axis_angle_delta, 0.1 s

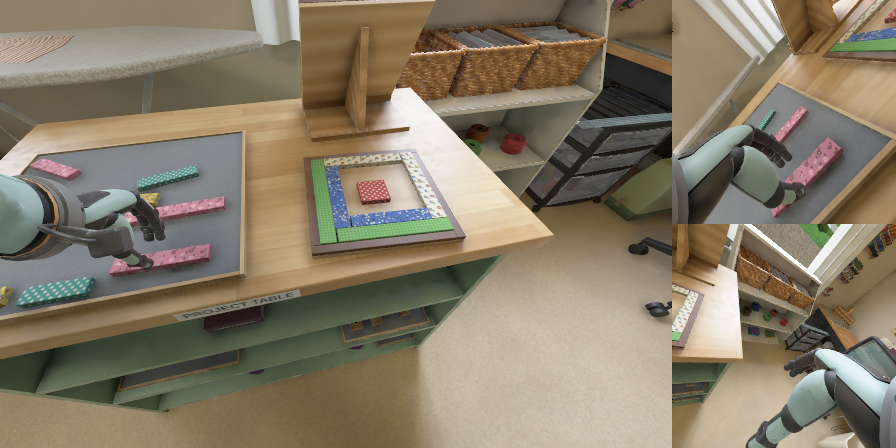R 405 -334 985, -1 10 -99, 82 -56 -7, 81, tips 13 -10 103, 18 89 104, 3 90 105. L 510 237 824, 0 0 -100, -98 -20 0, 30, tips 12 -18 104, 18 -60 105, 3 -61 105. Base. Camera 324 -1 1092, 64 0 -77, 0 -100 0

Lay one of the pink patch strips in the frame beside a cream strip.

right position: 0.0 0.0 0.0
left position: 0.0 0.1 -1.6; gripper: 2.5; thumb: 0.1 -0.1 0.0; index: 0.0 0.1 0.0; middle: 0.0 0.0 0.1
base: 0.0 0.0 0.0
